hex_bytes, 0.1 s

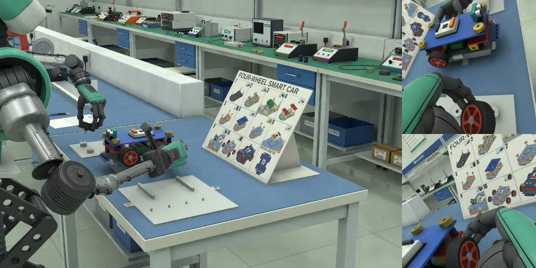R -117 522 1678, -37 32 87, 88 -17 44, 50, tips 12 11 124, 23 76 125, 5 76 124, -10 43 56, -22 41 51. L -393 488 1892, -12 99 -9, -83 -5 56, 51, tips 15 -12 124, 24 -78 126, 6 -77 125, -10 -43 56, -22 -42 51. Base. Camera 583, 0 27 96, 100 1 0

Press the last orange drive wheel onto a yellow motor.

800800800800800800A2580080080080080080080080080080080080080080080082B7A17E183B923703A0680080E800800800800800800800800800800800800800800800800
